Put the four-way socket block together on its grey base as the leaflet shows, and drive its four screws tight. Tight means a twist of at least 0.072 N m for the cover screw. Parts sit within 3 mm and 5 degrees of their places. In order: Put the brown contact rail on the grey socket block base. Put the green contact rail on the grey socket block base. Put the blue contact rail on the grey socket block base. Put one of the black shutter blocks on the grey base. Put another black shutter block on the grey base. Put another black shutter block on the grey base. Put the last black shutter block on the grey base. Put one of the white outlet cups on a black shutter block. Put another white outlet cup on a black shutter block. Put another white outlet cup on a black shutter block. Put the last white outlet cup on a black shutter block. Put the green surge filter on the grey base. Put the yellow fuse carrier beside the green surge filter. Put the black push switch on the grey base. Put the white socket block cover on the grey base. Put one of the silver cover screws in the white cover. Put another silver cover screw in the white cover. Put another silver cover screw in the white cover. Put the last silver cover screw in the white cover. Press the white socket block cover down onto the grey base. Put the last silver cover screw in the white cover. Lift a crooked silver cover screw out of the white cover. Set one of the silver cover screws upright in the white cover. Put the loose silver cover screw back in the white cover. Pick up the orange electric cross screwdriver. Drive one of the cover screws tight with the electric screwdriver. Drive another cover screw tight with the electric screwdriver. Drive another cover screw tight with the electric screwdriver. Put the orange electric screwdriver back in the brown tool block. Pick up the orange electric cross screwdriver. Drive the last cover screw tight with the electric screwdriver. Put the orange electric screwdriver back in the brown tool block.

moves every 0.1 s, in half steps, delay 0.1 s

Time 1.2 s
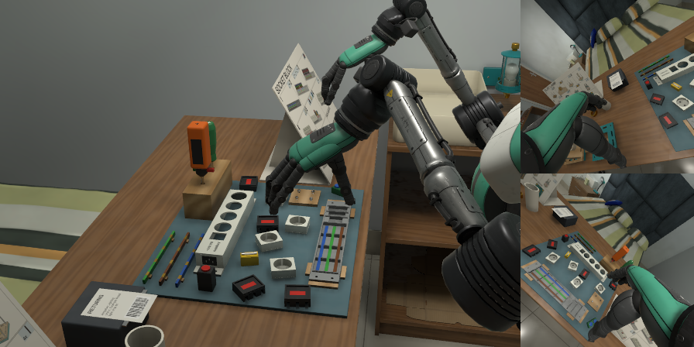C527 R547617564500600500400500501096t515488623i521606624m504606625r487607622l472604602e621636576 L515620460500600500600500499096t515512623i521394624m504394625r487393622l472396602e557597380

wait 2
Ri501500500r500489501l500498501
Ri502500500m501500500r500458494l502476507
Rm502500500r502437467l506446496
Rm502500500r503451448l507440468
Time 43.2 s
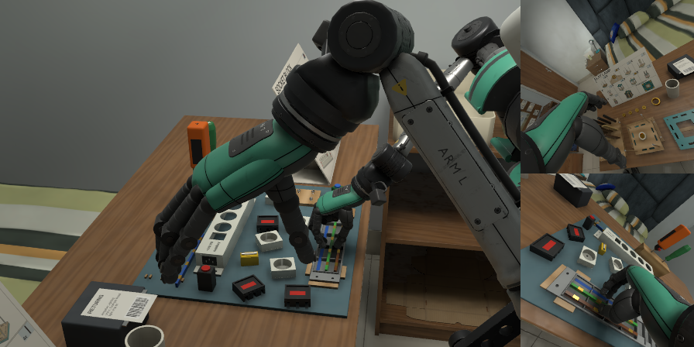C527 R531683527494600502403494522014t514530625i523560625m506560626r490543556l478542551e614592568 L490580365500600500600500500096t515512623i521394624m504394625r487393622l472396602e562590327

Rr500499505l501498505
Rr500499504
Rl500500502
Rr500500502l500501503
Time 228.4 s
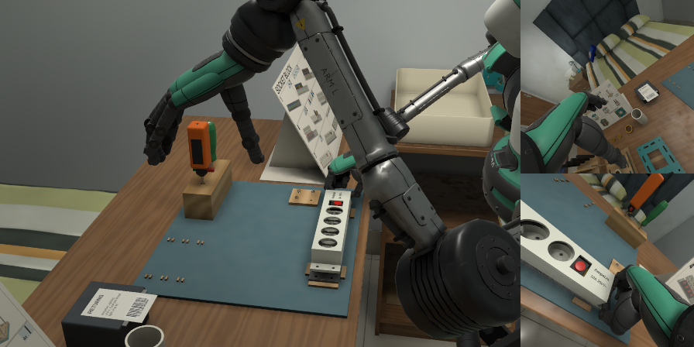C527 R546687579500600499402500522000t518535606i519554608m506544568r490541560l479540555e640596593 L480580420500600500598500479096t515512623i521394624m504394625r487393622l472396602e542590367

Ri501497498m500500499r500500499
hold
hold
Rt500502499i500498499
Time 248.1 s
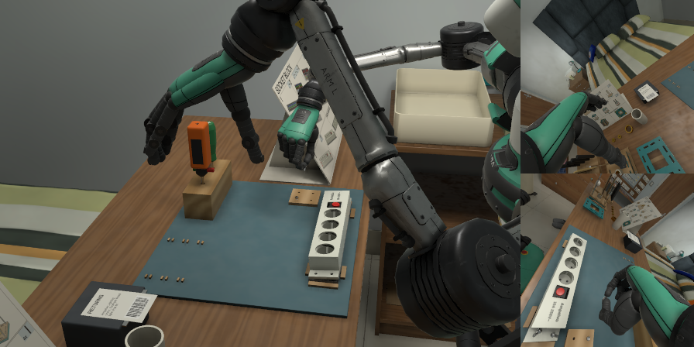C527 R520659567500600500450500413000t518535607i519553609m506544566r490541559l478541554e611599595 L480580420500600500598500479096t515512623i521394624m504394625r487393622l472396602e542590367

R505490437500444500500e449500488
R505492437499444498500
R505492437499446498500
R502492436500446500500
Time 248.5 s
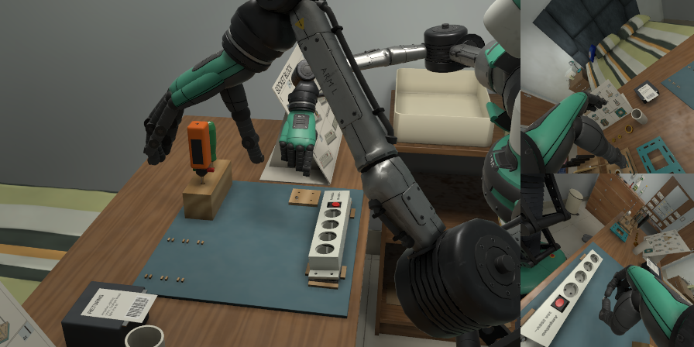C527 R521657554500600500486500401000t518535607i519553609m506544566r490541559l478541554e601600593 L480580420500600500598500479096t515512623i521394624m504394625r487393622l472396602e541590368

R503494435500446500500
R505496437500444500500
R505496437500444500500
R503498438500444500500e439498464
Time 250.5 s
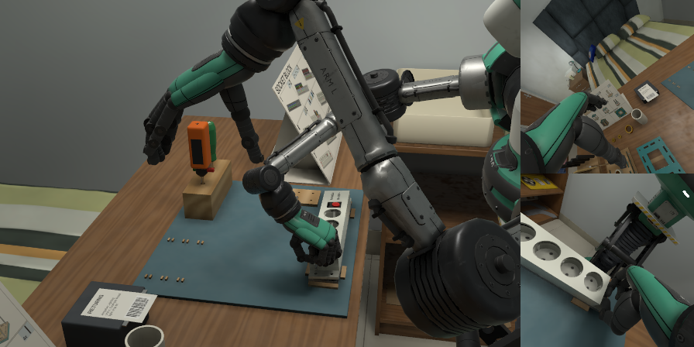C527 R522684505501600500597499477000t518535607i519553609m506544566r490541559l478541554e559613555 L480580421500600500598500479096t515512623i521394624m504394625r487393622l472396602e542590367

R500498500498500501500
hold
hold
hold
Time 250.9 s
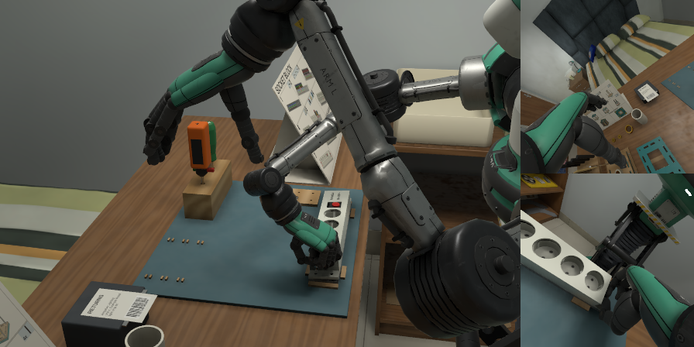C527 R522685505500600499597500477000t518535607i519553609m506544566r490541559l478541554e559614555 L480580420500600500598500479096t515512623i521394624m504394625r487393622l472396602e541590368

hold
R498498501
hold
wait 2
R497502500498500491500
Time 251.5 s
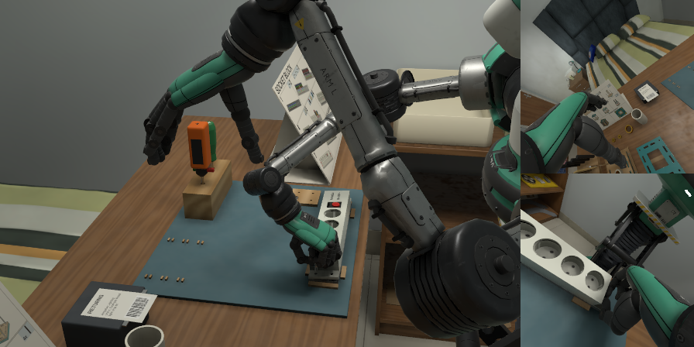C527 R522685505500600499597500477000t518535607i519553609m506544566r490541559l478541554e559613555 L480580420500600500598500479096t515512623i521394624m504394625r487393622l472396602e541590368

R494504499496500483500
R494508499497500484500
R497510500
hold
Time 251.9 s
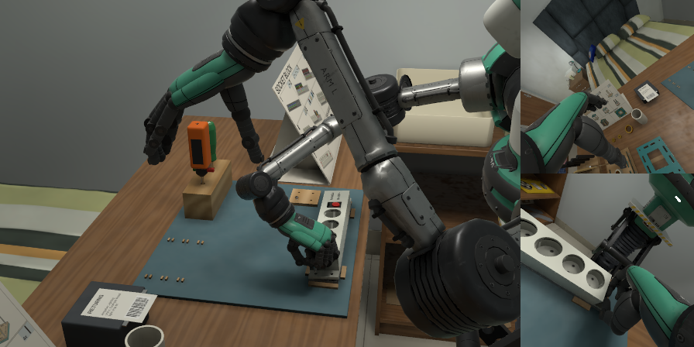C527 R522685505509600497597491477000t518535607i519553609m506544566r490541559l478541554e558615551 L480580420500600500598500479096t515512623i521394624m504394625r487393622l472396602e541590368

hold
hold
hold
R499504498
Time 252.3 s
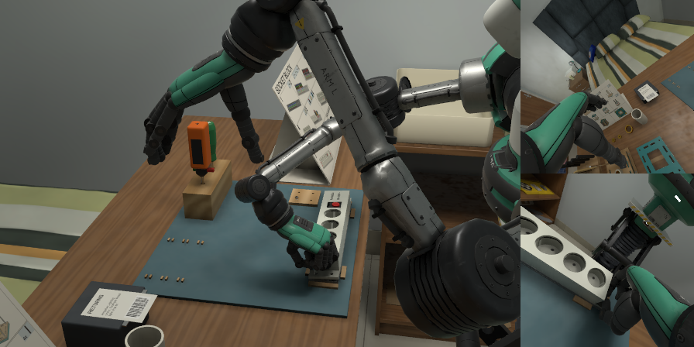C527 R522686505509600497597491477000t518535607i519553609m506544566r490541559l478541554e557616551 L480579421500600500598500479096t515512623i521394624m504394625r487393622l472396602e541590368

R499508498
hold
hold
hold
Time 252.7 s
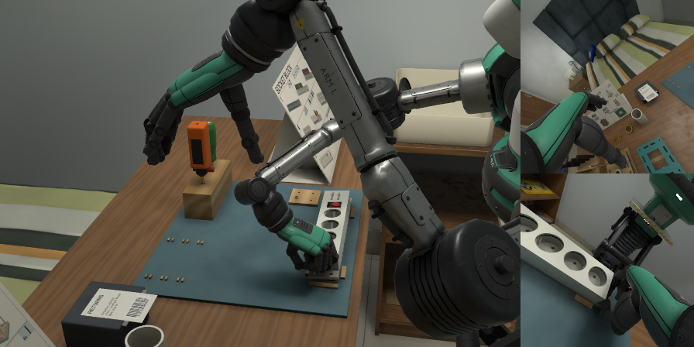C527 R522688505509600498597491477000t518535607i519553609m506544566r490541559l478541554e557616550 L480580420500600500598500479096t515512623i521394624m504394625r487393622l472396602e541590368

hold
Rt501503499i500497498
Rt500501500i500499499
Rt500499500i500501500
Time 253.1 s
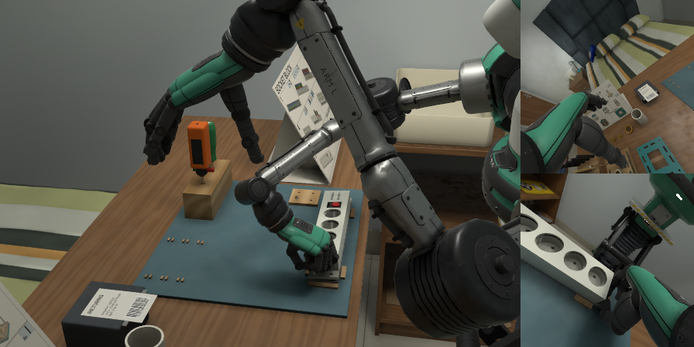C527 R522688505509600498597491477000t518535607i519553609m506544566r490541559l478541554e557616550 L480580420500600500598500479096t515512623i521394624m504394625r487393622l472396602e541590368

Ri500502500
Rt500498500i500503501
Rt500495501i499508500m500500503r500500502l500500502
Rt500497500m500499505r500498503l501498503
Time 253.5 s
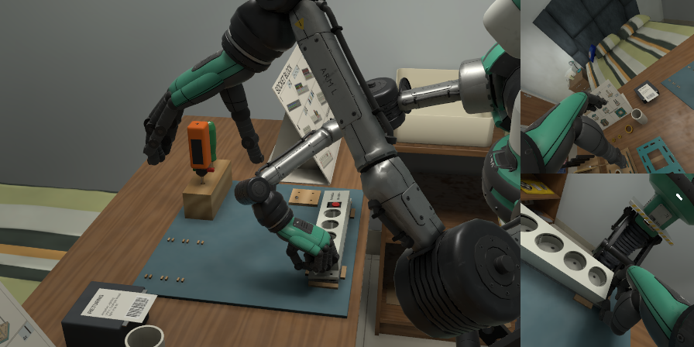C527 R522687505509600498597491477001t518534607i519555609m506544566r490541559l478541554e557616550 L480580420500600500598500479096t515512623i521394624m504394625r487393622l472396602e541590368

Rt500500499i499504499m500500506r500498503
R500498500t500500499i499503499m500500504r500499503l501499503
R500482500t500498500i500503500l500500502
R500464500i500502500m500500502r500500502
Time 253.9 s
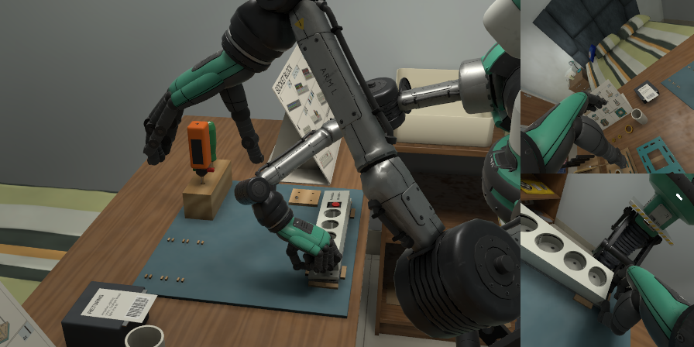C527 R522687505509600498597491477006t518532606i518562608m506544572r490539563l479539557e557616550 L480580420500600500598500479096t515512623i521394624m504394625r487393622l472396602e541590368

R501452502r500500502l500500502
R502452506499504498500
R500464518500518497500r500501501e507480528
R497482534503532497500
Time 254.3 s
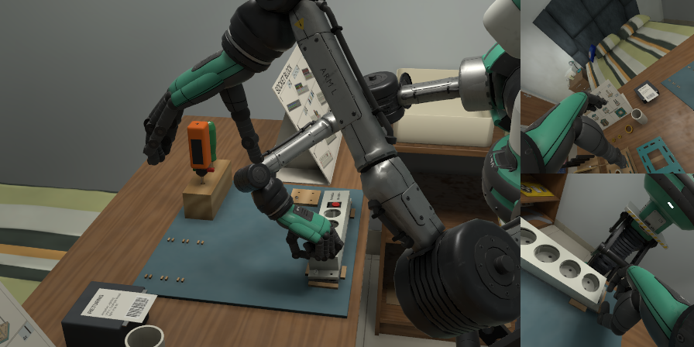C527 R522679506509600497597491476009t518529607i518564608m506544574r490539565l479539560e558613553 L480580420500600500598500479096t515512623i521394624m504394625r487393622l472396602e541590368

R495492551503548497500
R496496561503558497500
R496498568503564497500
R495500569503564497500
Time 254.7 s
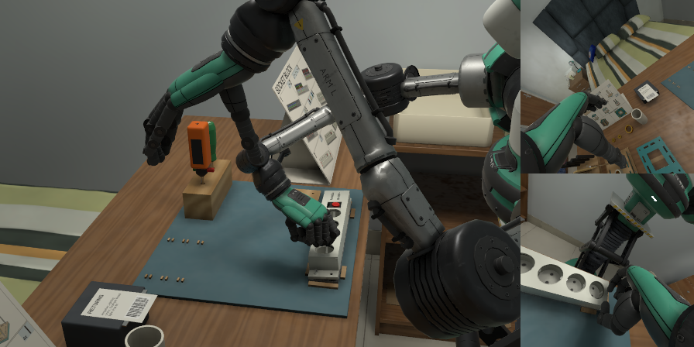C527 R521677514510599496585490448009t518529607i518564608m506544574r490540566l479539560e563612563 L480580420500600500598500478096t515512623i521394624m504394625r487393622l472396602e541590368

R496502568503564497500e554494562
R495502569503564497500e556490558
R495502569503564497500e559490555
R496504568503566497500e562494553
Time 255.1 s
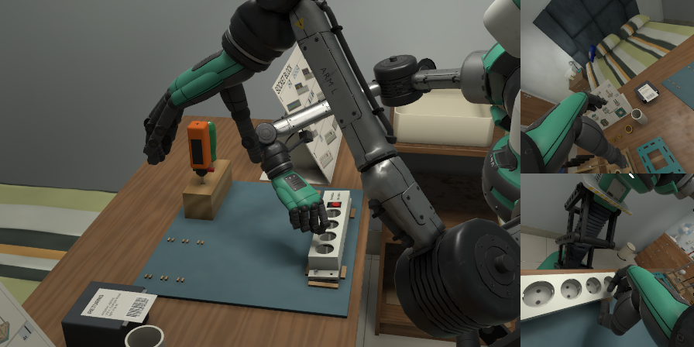C527 R520677528509599495554490416009t518529607i518564608m506544574r490540566l479539560e574611575 L480579421500600500598500478096t515512623i521394624m504394625r487393622l472396602e542590367

R496504568504566499500e564492549
R496502568504564499500
R496502568503564500500
R496504568503564500500
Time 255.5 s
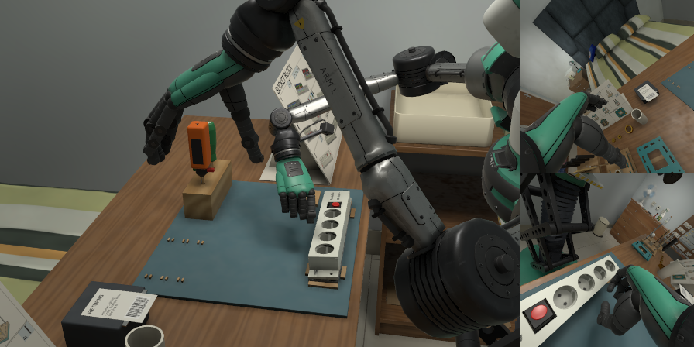C527 R519678542508599494511493401009t518529607i518564608m506544574r490540566l479539560e587609585 L480579421500600500598500478096t515512623i521394624m504394625r487393622l472396602e542590367

R496504568503564500500
R495504566506564501500
R495504566506566501500
R495506566506566501500
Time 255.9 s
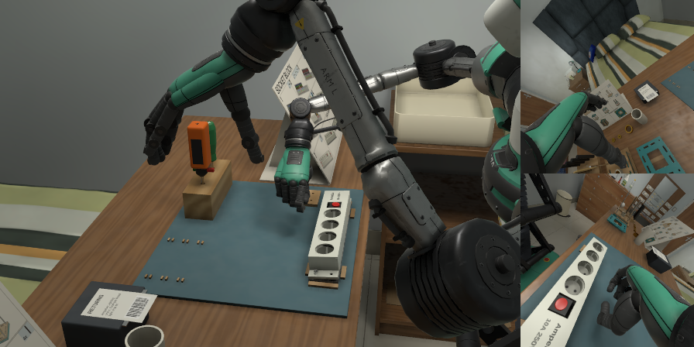C527 R519678556506600493466495406009t518529607i518564608m506544574r490540566l479539560e599608591 L480580421500600500598500478096t515512623i521394624m504394625r487393622l472396602e542590367

R496506568504564502500e552478516
R496504568506564501500
R495504566506564501500
R494508565506564501500
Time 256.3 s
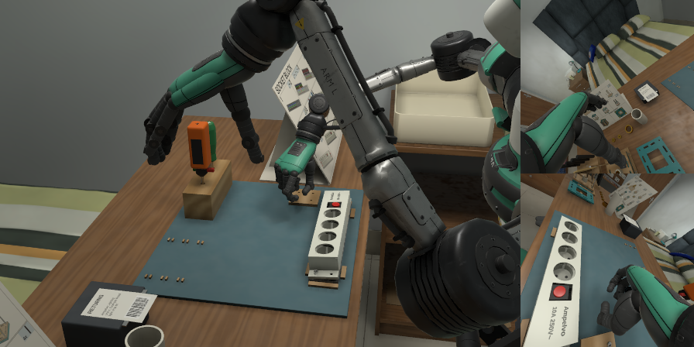C527 R518680569503600495428498430009t518529607i518564608m506544574r490540566l479539560e610604594 L480580420500600500598500479096t515512623i521394624m504394625r487393622l472396602e542590367

R495510563507562502500
R497510562507560502500
R498512551506550501500
R498516538504538502500
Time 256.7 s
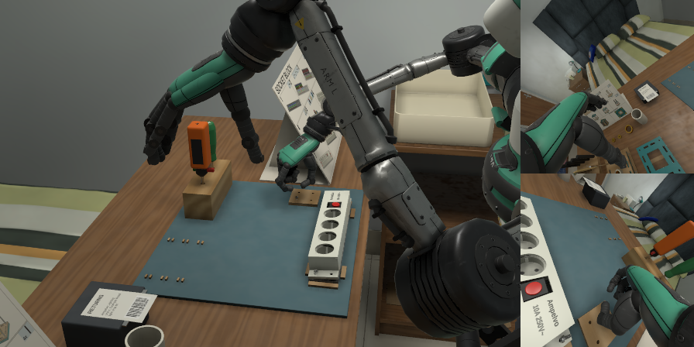C527 R517681582501600498406500467009t518529607i518564608m506544574r490540566l479539560e616602595 L480580421500600500598500479096t515512623i521394624m504394625r487393622l472396602e542590367

R497524521503522500500
R499530508
R500524500
hold
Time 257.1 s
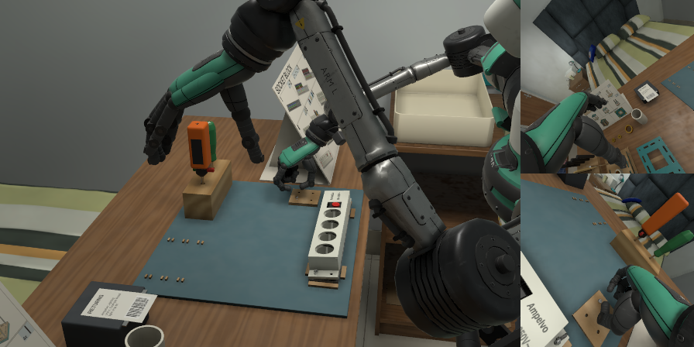C527 R517686588500600499401500485009t518529607i518564608m506544574r490540566l479539560e616603595 L480580420500600500598500479096t515512623i521394624m504394625r487393622l472396602e542590367

hold
hold
R500502500500500497500
R497508500499500496500
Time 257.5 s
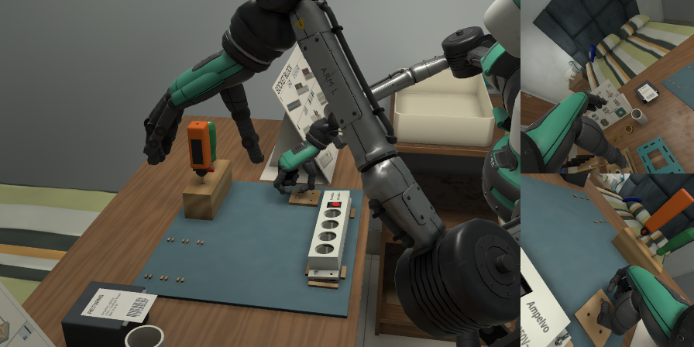C527 R517687588500600500401500485009t518529607i518564608m506544574r490540566l479539560e616603595 L480580420500600500598500479096t515512623i521394624m504394625r487393622l472396602e541590367

R496512501498500494500
R496514501498500494500
R499516498499500496500
R500516500
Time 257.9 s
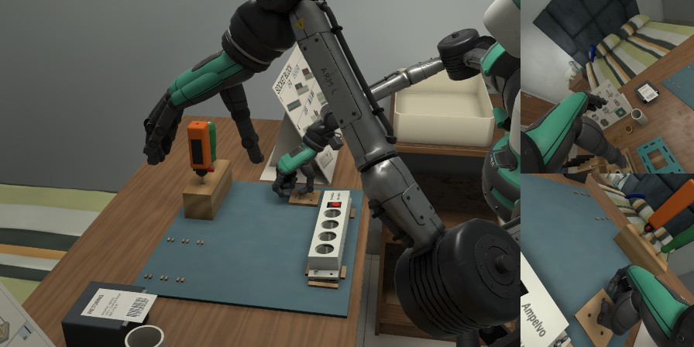C527 R516690588504600498401504484009t518529607i518564608m506544574r490540566l479539560e613604595 L480580421500600500598500479096t515512623i521394624m504394625r487393622l472396602e542590367

R503512500
hold
hold
R500500500t500503500i500497500
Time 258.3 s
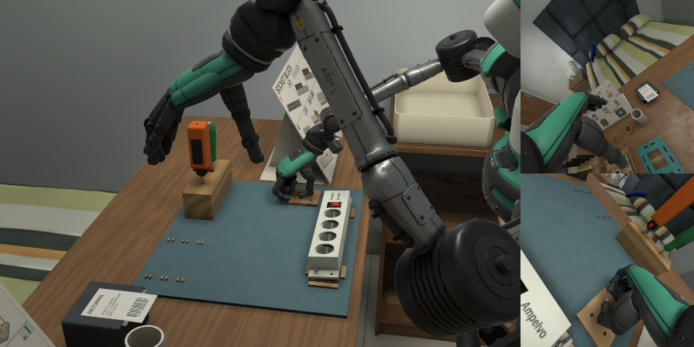C527 R516692588505600498401504485009t518529607i518564608m506544574r490540566l479539560e612605594 L480580420500600500598500479096t515512623i521394624m504394625r487393622l472396602e542590367

Rt500505500i500495500
hold
Ri501495500
Rt500499500i501495501
